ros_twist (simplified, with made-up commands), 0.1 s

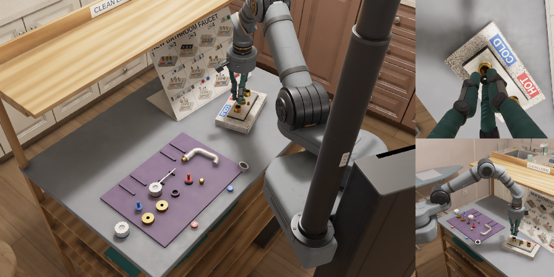R 631 49 112, 0 0 -100, 61 79 0, 14. Base. Camera -472 540 1072, 68 -23 -70, -32 -95 0

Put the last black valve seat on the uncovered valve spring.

twist: {linear: {x: 0.000, y: 0.000, z: 0.000}, angular: {x: 0.00, y: 0.00, z: 0.00}}
gripper: {position: 0.000}
cmd_vel: {linear: {x: 0.000, y: 0.000}, angular: {z: 0.00}}
